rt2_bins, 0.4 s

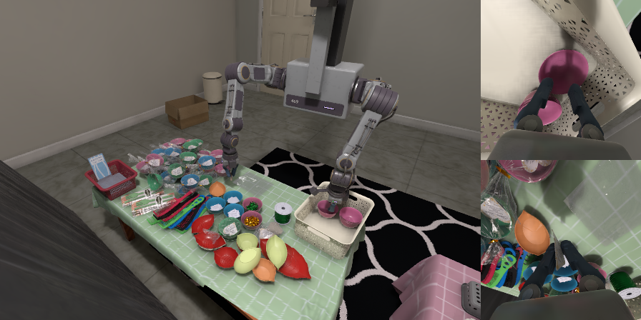R 408 -228 95, 0 0 -100, -78 62 0, 1. L 324 218 70, -25 -7 -97, -93 -26 26, 24. Base. Camera 1141 328 770, -69 -47 -55, -56 83 -1

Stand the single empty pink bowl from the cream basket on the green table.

0 128 128 128 128 128 128 255 148 123 131 128 128 128 169 128 128 128
